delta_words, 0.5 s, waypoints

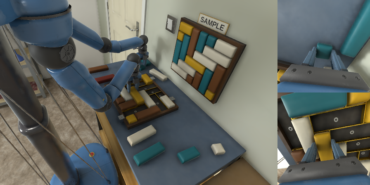R -11 684 804, 0 100 -1, 89 0 46, 49. L 54 709 1139, 0 100 0, 80 0 60, 48. Base. Camera 741, 3 66 75, 100 -4 0

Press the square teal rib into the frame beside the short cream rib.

R right 1 up 3 near 1 close 27 L right 1 near 1 close 10 B500500500
